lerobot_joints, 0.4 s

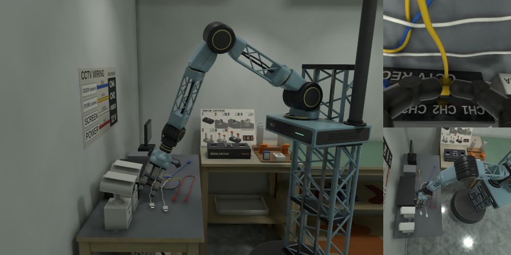R joints -1 55 -17 109 -52 -16 -27, 769 -159 53, 43 -8 -90, 26 97 4, 8, tips 0 -18 158, 30 94 177, 0 13 160, -30 94 176. Torso joints 607. Camera 1002 1164 611, -31 -93 -21, -95 32 1
{"j1.pos": -0.8, "j2.pos": 55.3, "j3.pos": -17.3, "j4.pos": 109.2, "j5.pos": -51.8, "j6.pos": -15.9, "j7.pos": -26.9, "grip.pos": 5, "thumb_x.pos": 0.0, "thumb_y.pos": -18.2, "thumb_z.pos": 157.8, "index_x.pos": 30.3, "index_y.pos": 94.4, "index_z.pos": 176.6, "middle_x.pos": 0.0, "middle_y.pos": 12.7, "middle_z.pos": 159.9, "ring_x.pos": -30.3, "ring_y.pos": 94.1, "ring_z.pos": 176.4, "t1.pos": 607.2}

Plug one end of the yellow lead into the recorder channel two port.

{"j1.pos": -0.3, "j2.pos": 55.4, "j3.pos": -16.8, "j4.pos": 108.6, "j5.pos": -52.2, "j6.pos": -15.5, "j7.pos": -26.6, "grip.pos": 0, "thumb_x.pos": 0.0, "thumb_y.pos": -3.2, "thumb_z.pos": 148.8, "index_x.pos": 30.3, "index_y.pos": 94.3, "index_z.pos": 176.7, "middle_x.pos": 0.0, "middle_y.pos": -11.2, "middle_z.pos": 144.9, "ring_x.pos": -30.3, "ring_y.pos": 93.9, "ring_z.pos": 176.4, "t1.pos": 607.2}
